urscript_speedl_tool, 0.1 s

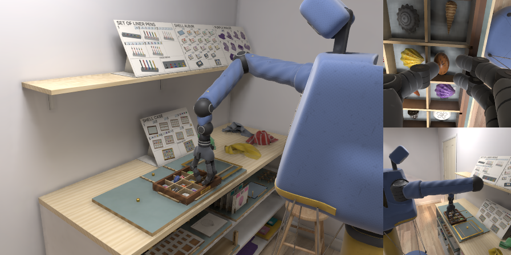R 76 701 1374, -1 100 0, 79 0 -62, 22, tips 0 -23 177, 15 21 178, -15 21 178. Base. Camera 772, 1 30 95, 100 -3 0

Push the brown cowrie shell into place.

speedl(in_tool([0.000, 0.000, 0.000, 0.00, 0.00, 0.00]), a=5)
rq_move(217)
set_thumb([0.000, 0.000, 0.000])
set_index([0.000, 0.000, 0.000])
set_middle([0.000, 0.000, 0.000])
set_base([0.000, 0.000, 0.00])
